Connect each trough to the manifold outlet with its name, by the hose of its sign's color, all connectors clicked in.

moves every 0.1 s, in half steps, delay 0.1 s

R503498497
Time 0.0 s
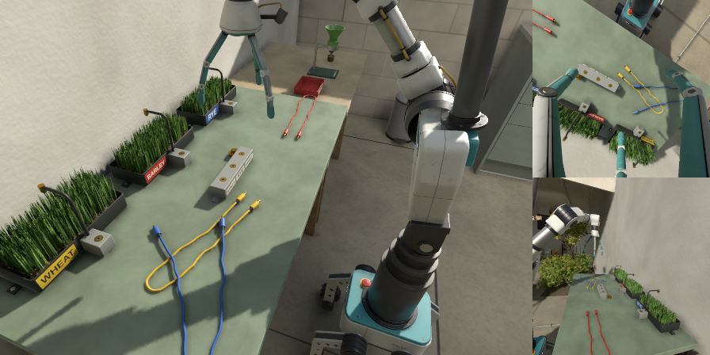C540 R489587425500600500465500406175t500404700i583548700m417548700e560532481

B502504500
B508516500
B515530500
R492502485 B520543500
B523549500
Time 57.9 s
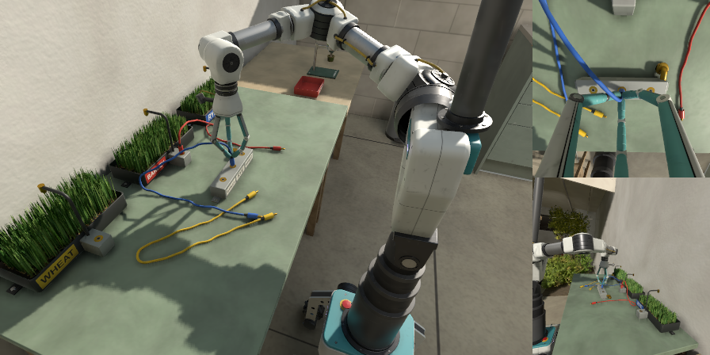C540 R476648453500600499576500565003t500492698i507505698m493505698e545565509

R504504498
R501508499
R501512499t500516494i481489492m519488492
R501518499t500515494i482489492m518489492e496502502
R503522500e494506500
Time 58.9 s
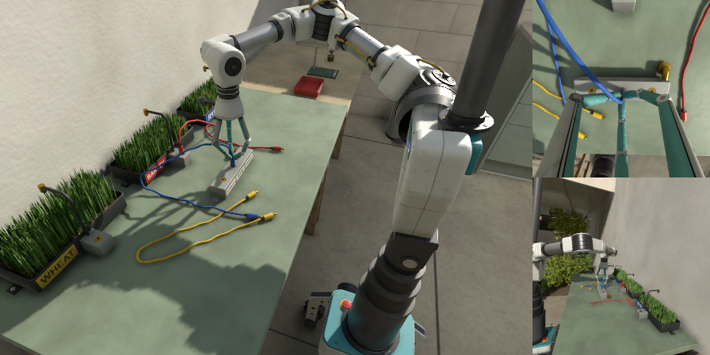C540 R477650453499600499576501565003t500493698i507504698m493505697e545565509

R503534503t500521491i473485486m526484487
R503534503t500522491i473484486m527483487
Rt500523491i470483485m529481486
Rt500524490i470483485m530481485
hold
hold
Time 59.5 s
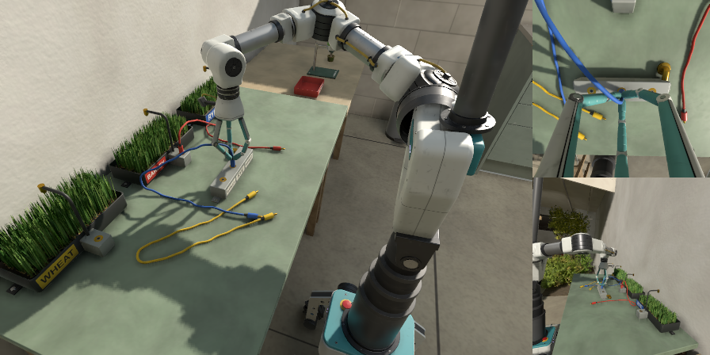C540 R476650453499600499576501565003t500494697i507503697m493506697e545566509

R504522501t500520492i474486488m526483488
R504512501t500518494i477488490m523485490
R503504500t500516495i479489492m520486492
R503496500t500515495i481490492m519487492
R504492498t500514495i482491493m518488493
R503490497t500514495i483492493m517489493
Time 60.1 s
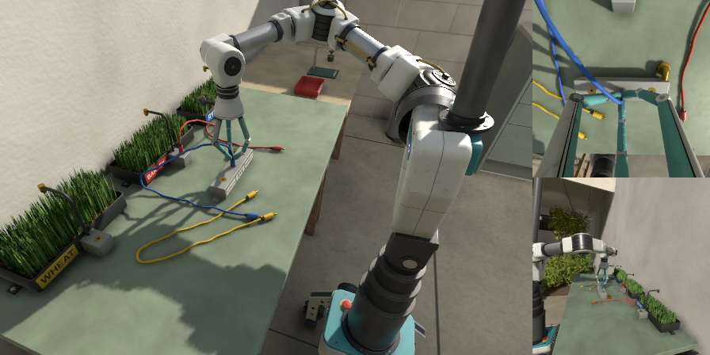C540 R476650453500600499576500565003t500493698i507503698m493505697e545566509

Rt500513495i484492493
Rt500511497i487494495m513492495
R501492499t500509497i489496496m511493496
Ri490496496m510493496
hold
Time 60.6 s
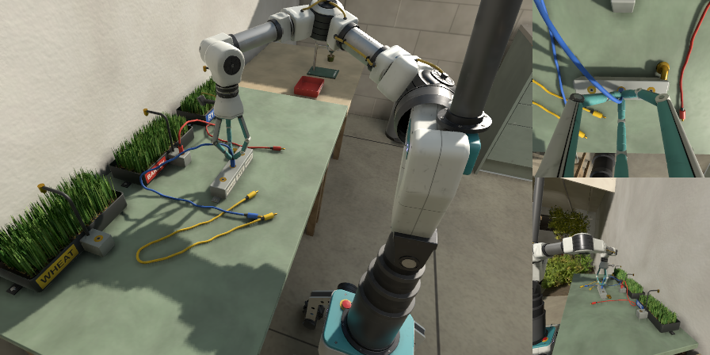C540 R477649453500600499576500565004t500492699i507502698m493505698e545565509

hold
Rt500507498i492497497m508495497
R503492497t500498499i499502499m501499499
R503490497t500489501i508507501m492504501
R503486497t500487501i511508501m489506501
R503474497t500489501
R500458497t500496500
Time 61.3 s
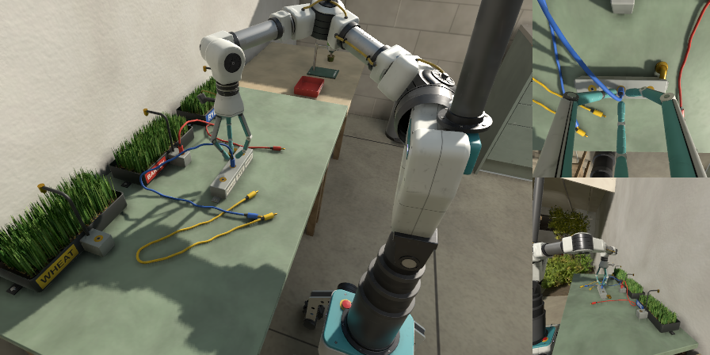C540 R477648453500600500576500565025t500481699i516509699m484510699e545565509

R502434491
R507424480501498499500e504466490
R521440446501484499500e492470482
R534468413500468500500e478478473
R545508385500450500500e466494470
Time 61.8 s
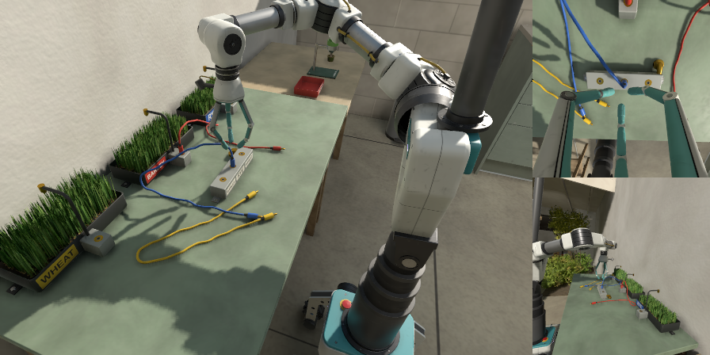C540 R478636449500600500573500569030t500478699i519511700m481511700e546559507

R549534375500438500500
R549550375500434500500
R546556381500434500500
R541558393500440500500
R537558407500446500500
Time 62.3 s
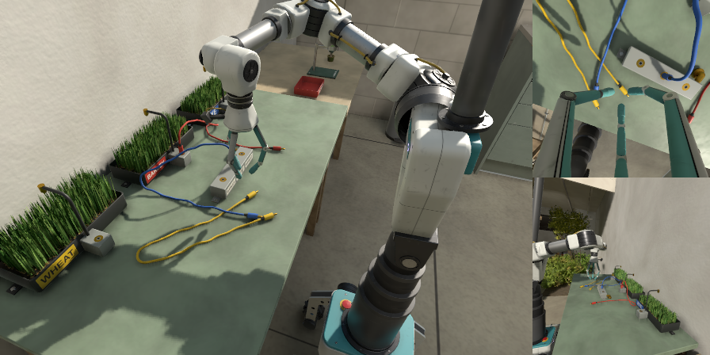C540 R488643424500600500537500593030t500478699i519511700m481511700e536559499

R529556424500460500500
R523552440499472499500
R517546456499484499500
R514538469e484516485
R509524481
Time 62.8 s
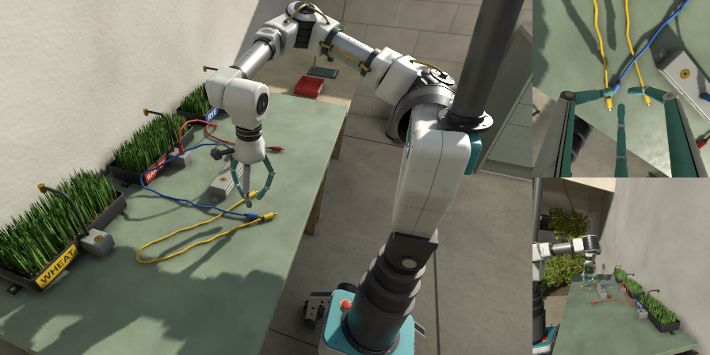C540 R493655410501600500513499599030t500478699i519511700m481511700e527565491

hold
hold
hold
hold
R501512499
R503528500
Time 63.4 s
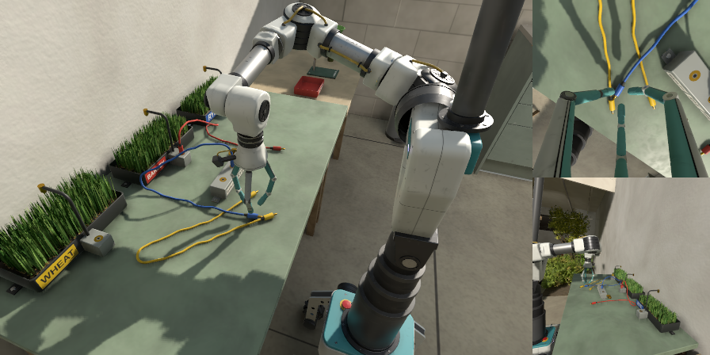C540 R493657409501600500512500599030t500478699i519511700m481511700e525565489

R501540501500502503500
R500542500
R501536499
R501530499500500500500t500502500i497499500m502498500
R501520499t500504500i495498500m504497500
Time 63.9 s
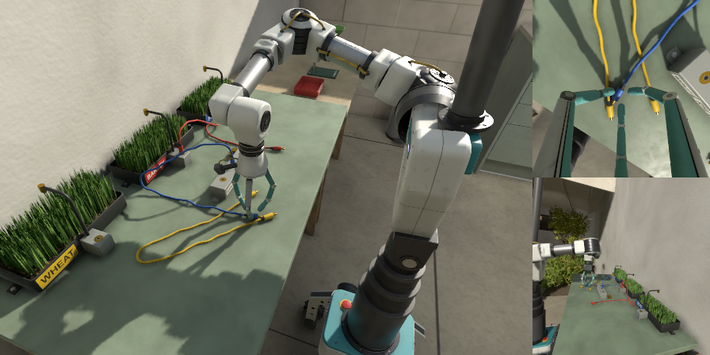C540 R493664409499600500513500599030t500478699i519511700m481511700e524569489

R500510497t500504500i496498500m504497500
Rt500505500i496497500m504498500
R501500496t500505500i496497500m505498500
Rt500499500
R501502496t500504498i495496498m505497498
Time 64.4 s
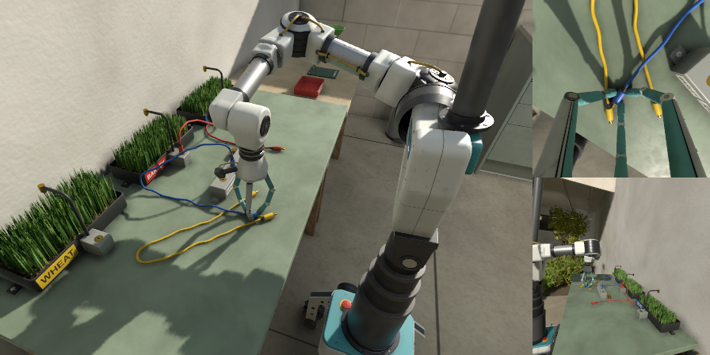C540 R494667409500600500513500599021t500484700i514509700m485509700e524571489

Rt500512496i486491494m512492495
Rt500520493i479487490m518488491
Rt500520493i479486490m518488492
R501500499t500520493i483484492m513489494
Rt500518494i491485495m510487495
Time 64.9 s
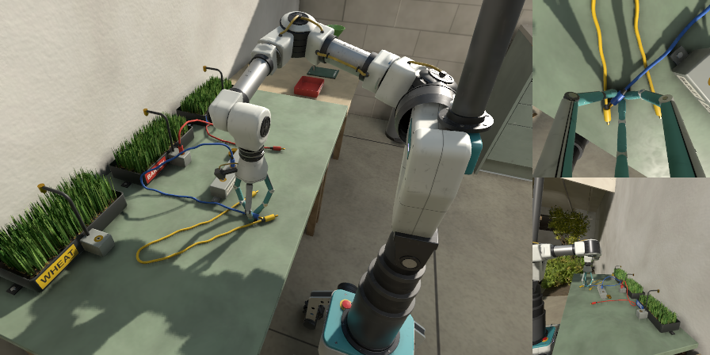C540 R494667409500600500513500599009t500485699i504507696m494507696e524571489

Ri492484495
Rt500519493i493484494m509486494
hold
Ri493483494m508485495
hold
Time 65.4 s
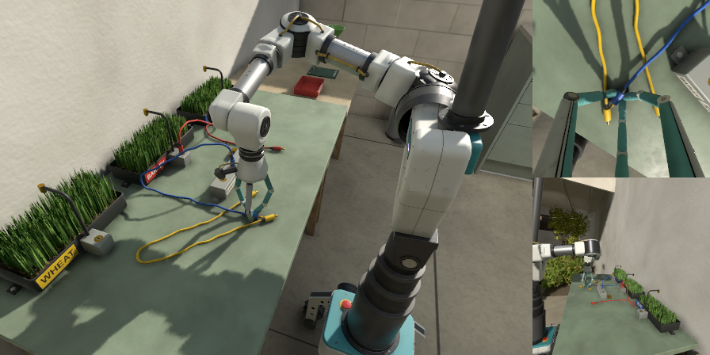C540 R494667409500600500513500599008t500484699i504506697m494506696e524571489

R500490500i494482494m506485495
R502470504
R502444510500500503500i495483495m505486496
R505418515502500507500
R510400531505502512500t500521492i496483495m504486496
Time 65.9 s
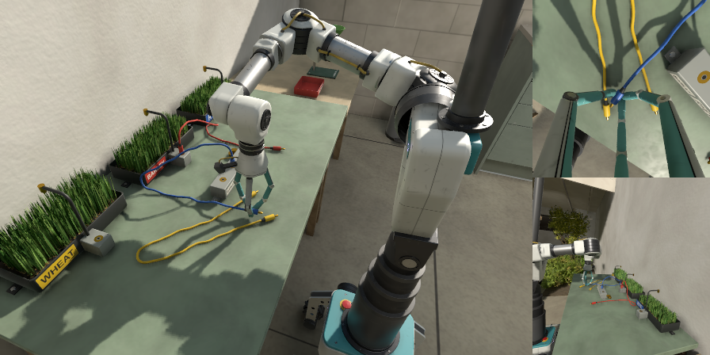C540 R493662410499600500513500599008t500483699i505505697m494504696e525569490

R514386547508502518500e562424539
R519392573510504522500t500522492i497483495m503486496
R524410596510502525500
R527440617510504528500i497484496m502486497
R530464633510504528500e631496597
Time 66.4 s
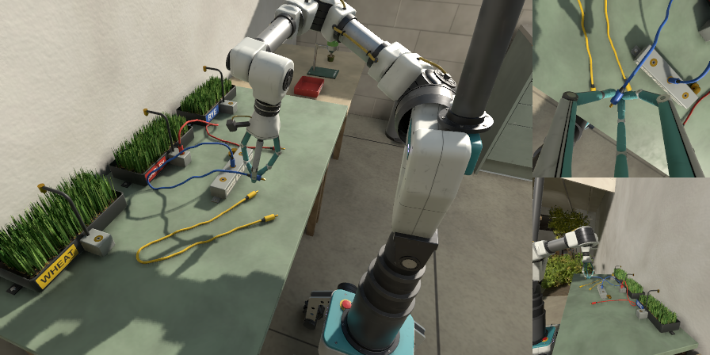C540 R496641424485599505515497599008t500482699i505504696m494504696e539555499

R527482639510504528500e639514596
R526490640512502526500e648528593
R519492642512502526500e654542585
R510494642512504529500e658550572
R499494640512504529500
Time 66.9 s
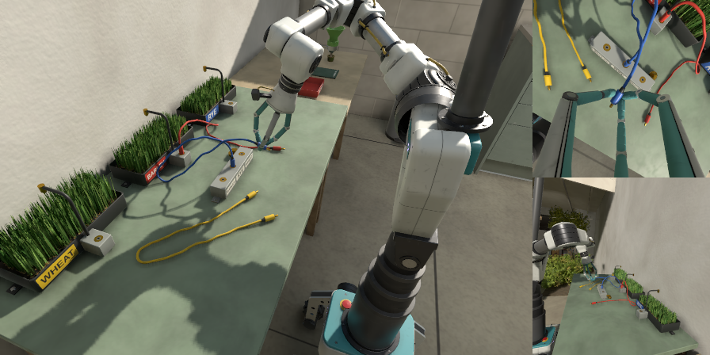C540 R499637455465593512518494598008t500482699i505504697m494504696e568558519

R487494638512504529500
R479494639510504528500t500521493i484491492m515491493
R472496638510504528500
R470496639512504529500
R468496639510502531500i485488492m512488493
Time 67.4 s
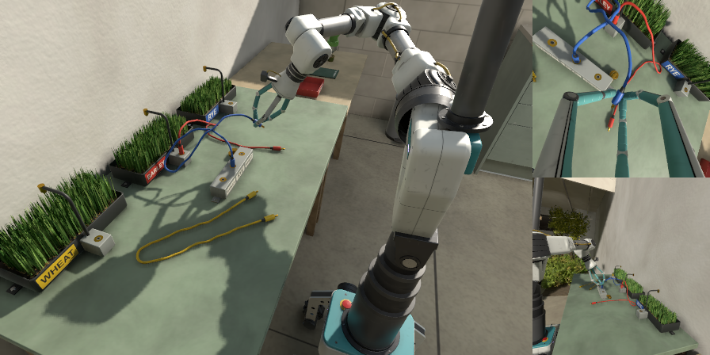C540 R495636485447583519522491597008t500484699i505506697m496506696e597572529

R468496639510502531500
R468498639510502531500
R468498639510504531500
R468498639510504531500
R468498639510504531500i485487492m512486493
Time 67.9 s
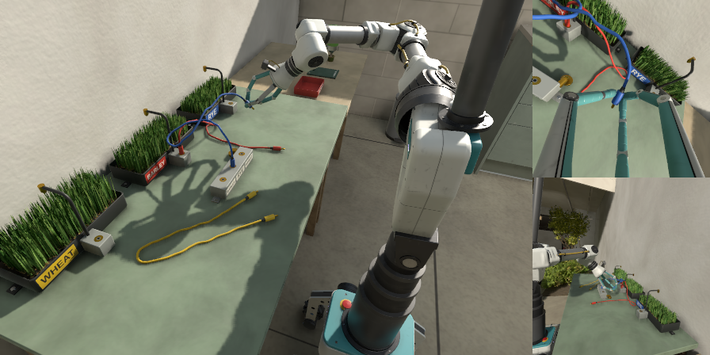C540 R486635516431568525525490596008t500484699i505505697m496506696e618585529

R468498639509502532500
R467502637509502532500
R464508634509502532500
R458520620509502529500
R453536602509502526500
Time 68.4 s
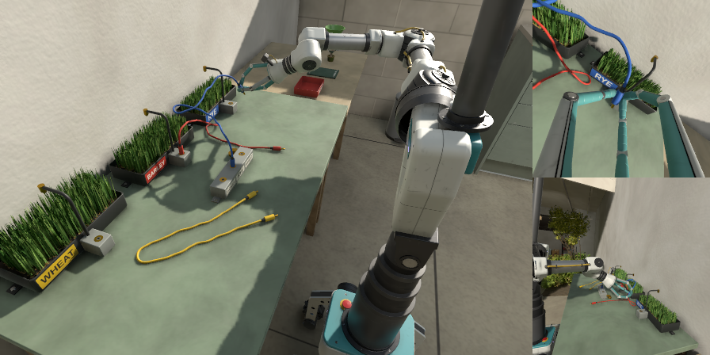C540 R478635545419550530529490595008t500484699i505505697m496505696e626590527

R451546574507502522500e448490513
R454550550505502515500e446486513
R461546527504500511500i486486492m511486493
R467536513
R478526504
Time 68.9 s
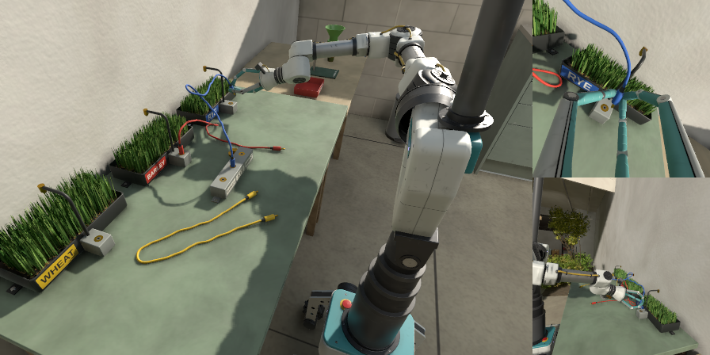C540 R468644560413538532531490595008t500483699i505505697m496505696e617588529

R489510501500502500500
hold
Rm510485493
hold
hold
